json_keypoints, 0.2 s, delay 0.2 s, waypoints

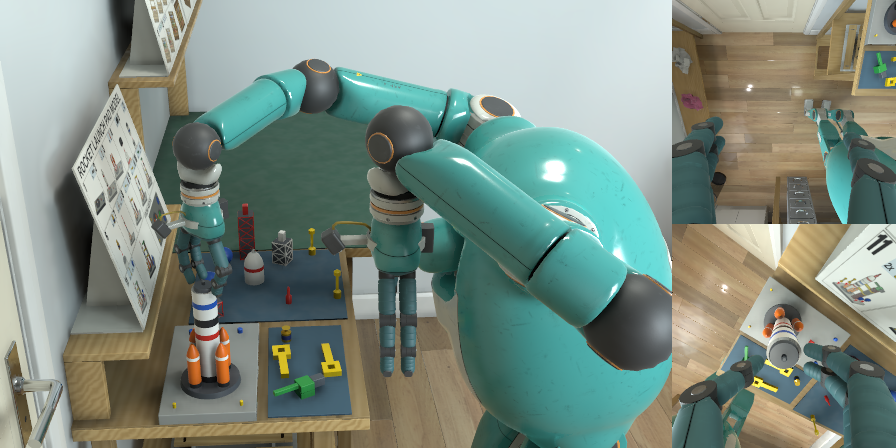R 533 15 218, 1 -2 -100, 63 -77 2, 43, tips 0 -31 145, 12 29 146, -12 29 147. L 260 391 369, 0 0 -100, 0 -100 0, 126, tips 0 75 145, 12 -74 147, -12 -74 147. Base. Camera 338 1277 941, -1 -90 -44, -100 1 0
{"right": {"points": [531.9, 16.7, 337.8, 513.0, 38.9, 217.3, 552.7, -9.5, 218.4], "thumb": [0.0, -30.6, 144.9], "index": [11.5, 29.3, 146.3], "middle": [-11.5, 29.1, 146.6]}, "left": {"points": [259.4, 390.7, 488.8, 259.5, 318.0, 368.6, 259.5, 464.1, 369.0], "thumb": [0.0, 75.1, 145.4], "index": [11.5, -74.0, 146.6], "middle": [-11.5, -74.0, 146.6]}, "base": [0.0, 0.0, 0.000]}

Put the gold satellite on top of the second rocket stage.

{"right": {"points": [473.4, -50.9, 316.2, 457.6, -32.5, 196.0, 490.5, -71.9, 196.5], "thumb": [0.0, -25.4, 144.9], "index": [11.5, 22.9, 146.3], "middle": [-11.5, 22.6, 146.5]}, "left": {"points": [259.6, 390.5, 488.5, 259.7, 317.4, 368.5, 259.4, 463.5, 368.4]}, "base": [0.2, 0.4, 0.000]}
